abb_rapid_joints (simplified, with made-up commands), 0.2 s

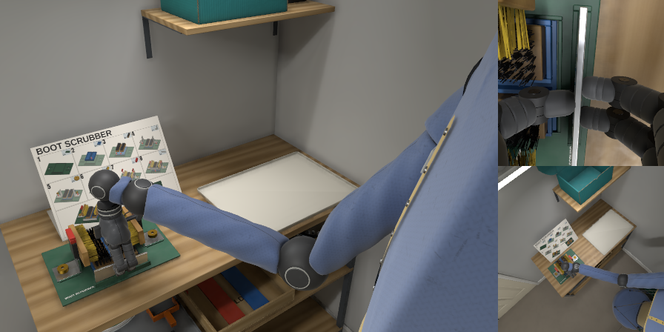R joints 29 -10 -9 73 -12 -106 -135, 861 0 44, -4 2 -100, -93 36 5, 1, tips 0 -15 158, 15 8 160, -15 8 159. Torso joints 927. Base. Camera 83 538 901, 48 -71 -52, -83 -56 1
MoveAbsJ [29.3,-10.4,-8.7,73.5,-11.6,-106.3,-135.0], v10, fine, tool0;
g_MoveTo 0.7;
Set_thumb [0.0,-15.2,158.0];
Set_index [15.2,8.1,160.1];
Set_middle [-15.2,7.8,159.4];
Set_torso [927.1];
Set_base [0.0,0.0,0.0];

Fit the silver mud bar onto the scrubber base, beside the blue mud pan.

MoveAbsJ [28.4,-9.3,-10.9,74.6,-11.9,-104.0,-133.9], v50, fine, tool0;
g_MoveTo 0.3;
Set_thumb [0.0,-7.4,153.9];
Set_index [15.2,1.5,156.6];
Set_middle [-15.2,1.3,156.6];
